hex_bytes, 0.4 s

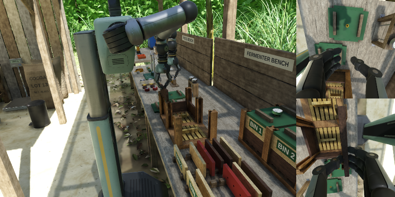R 57 438 1268, -5 99 -10, -98 -7 -16, 8, tips 0 -13 144, 23 12 146, 0 12 146, -23 12 146. L 159 472 1610, 0 100 1, 99 0 16, 24, tips 0 22 145, 23 -20 147, 0 -20 147, -23 -20 147. Base. Camera 690, -3 38 93, 100 8 0

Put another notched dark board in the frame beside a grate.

8177F38698007AE7FCFFF8008008008008008008008008008008008007FC8027FF800800800D03800800800800800800800800800800800800800800800
